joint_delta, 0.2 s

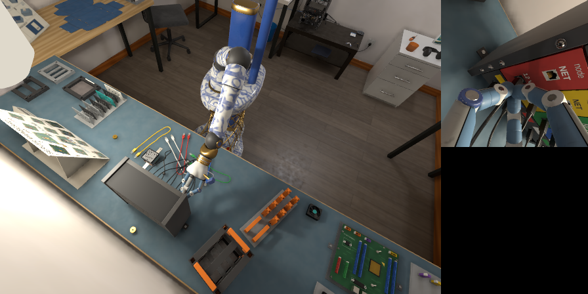R joints -37 49 -22 90 59 -14 31, 749 171 129, 84 -7 -54, 19 -89 42, 0, tips 0 -9 146, 2 2 144, -10 5 146. Torso joints 515. Base. Camera 952 372 953, -49 -18 -85, -44 89 7

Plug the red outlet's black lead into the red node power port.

R505528488458516516491500t500506497i498498498m509496496 B500500500
